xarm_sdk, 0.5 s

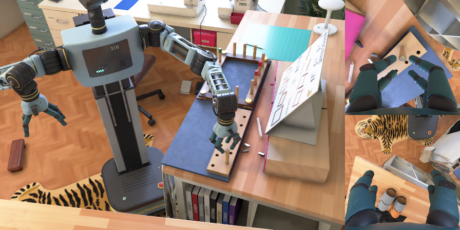R 401 -301 1218, 0 0 -100, 0 100 0, 112, tips 19 -66 131, 19 66 131, -19 66 131, -19 -66 131. L 614 311 1038, 0 0 -100, 4 -100 0, 24, tips 18 20 131, 19 -20 131, -19 -20 131, -19 21 131. Base. Camera 1402 -99 2049, -70 19 -69, 34 94 -9
right.set_servo_cartesian([400.8, -300.8, 1218.0, -180.0, -0.2, 180.0])
right.set_gripper_position(850)
right.move_thumb(18.6, -65.9, 131.1)
right.move_index(18.6, 65.8, 131.2)
right.move_middle(-18.6, 65.7, 131.2)
right.move_ring(-18.6, -65.7, 131.2)
left.set_servo_cartesian([614.1, 311.2, 1038.3, -179.8, 0.1, 2.6])
left.set_gripper_position(182)
left.move_thumb(18.4, 20.3, 131.0)
left.move_index(18.6, -19.8, 130.8)
left.move_middle(-18.6, -19.9, 130.8)
left.move_ring(-18.6, 20.5, 130.8)
base.move(0.0, 0.0, 0.0)

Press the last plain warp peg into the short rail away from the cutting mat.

right.set_servo_cartesian([400.6, -300.8, 1218.1, -179.9, -0.1, 180.0])
right.move_thumb(18.6, -65.8, 131.2)
right.move_index(18.6, 65.7, 131.2)
left.set_servo_cartesian([614.3, 311.4, 1027.9, -179.8, 0.1, 2.5])
left.set_gripper_position(58)
left.move_thumb(18.4, 10.6, 131.0)
left.move_index(18.6, -12.4, 130.8)
left.move_middle(-18.6, -12.5, 130.8)
left.move_ring(-18.6, 10.6, 130.9)
base.move(0.0, -0.1, 0.0)
